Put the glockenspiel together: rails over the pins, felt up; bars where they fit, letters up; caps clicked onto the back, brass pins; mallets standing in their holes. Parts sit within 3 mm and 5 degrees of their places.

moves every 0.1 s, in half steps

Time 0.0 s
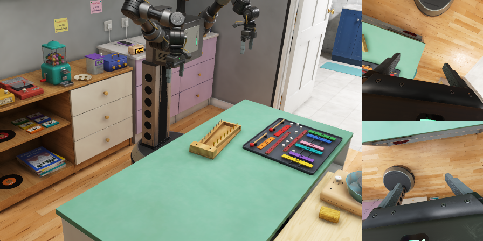C526 R499670716500600500448500414110e443587741 L602653800500600500552500586110e576575867

hold
B500500498
B500500492
B500500482
B500500472
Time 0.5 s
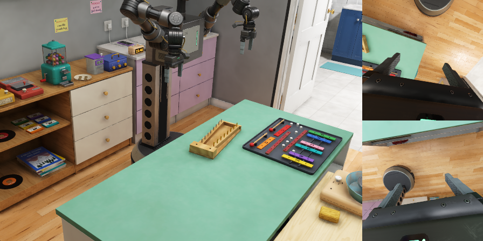C526 R496670716500600500447500415110e441587742 L600653798500600500553500585110e576575865

R496500500 B500500464
B500500456
L497500499 B500500448
B500500441
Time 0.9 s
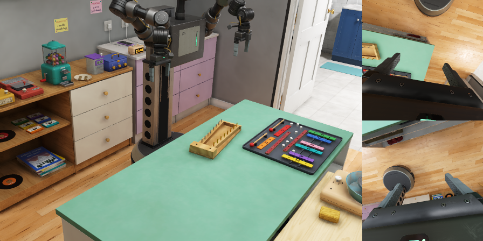C526 R477670716500600500437500422110e425587749 L590653785500600500563500578110e574575855

R498500501 B500500435
R497500499 B500500430
B500500424
R498498501 L499498498 B500500419
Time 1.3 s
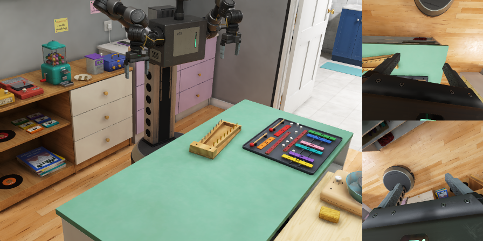C526 R446671722500600500423500436110e402587765 L570653768500600500577500564110e569575839

B500500416
L498500501 B500500414
B500500413
B500500413
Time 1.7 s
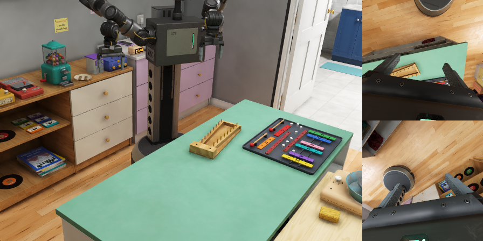C526 R410670738500600500410500457110e378587790 L542653752500600500590500543110e558575822

B500500412
B500500414
B500500417
B500500421
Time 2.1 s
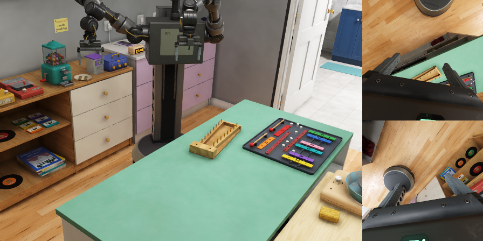C526 R380670762500600500402500480110e361587821 L511653743500600500598500520110e543575807

B500500424
B500500431
B500500436
R502500499 B500500444
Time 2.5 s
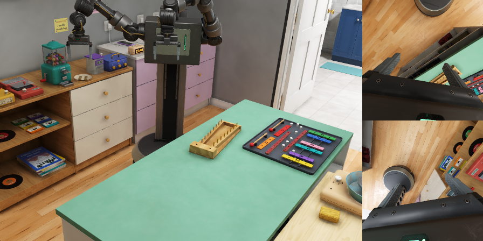C526 R360670788500600500400500500110e353587849 L484653742500600500600500500110e529575799

B500500450
B500500459
L503500498 B500500466
R503498498 B500500475
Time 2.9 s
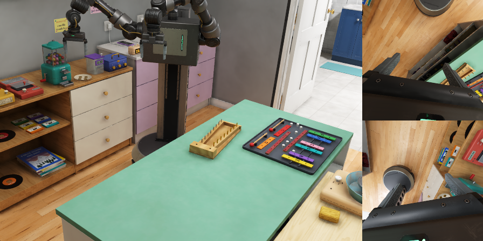C526 R350671805500600500401500513110e351587866 L468653744500600500599500487110e519575795

L504500500 B500500485
R502500496 L504500500
B505500499
B513500500
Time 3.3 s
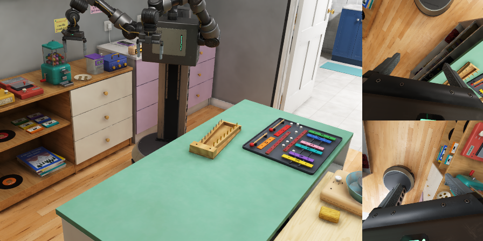C526 R348670808500600500401500516110e351587869 L465652745500600500599500484110e517575793

R501500497 B524500500
B533500500
B542500500
B550500500
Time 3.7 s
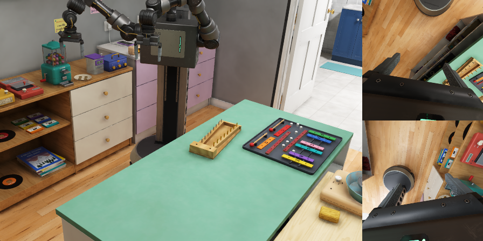C526 R346670796500600500401500516110e349587857 L462653732500600500599500484110e515575781

B558500500
B563500500
B568500499
B571500499
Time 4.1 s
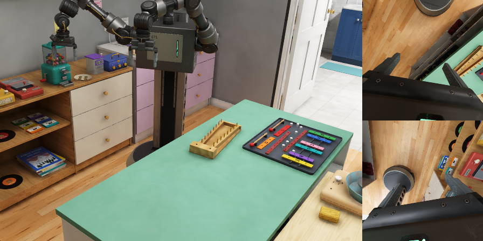C526 R342670771500600500401500516110e345587832 L458653707500600500599500484110e511575756

B573500499
B574500500
B571500500
B570500500
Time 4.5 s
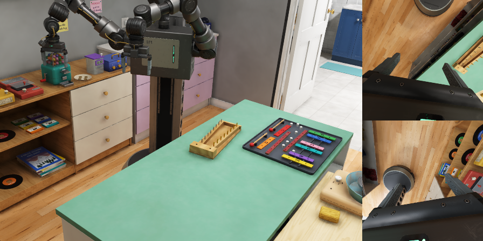C526 R338671745500600500401500516110e340587802 L454653681500600500599500484110e506575726

B565500499
B560500499
B553500500
B547500500
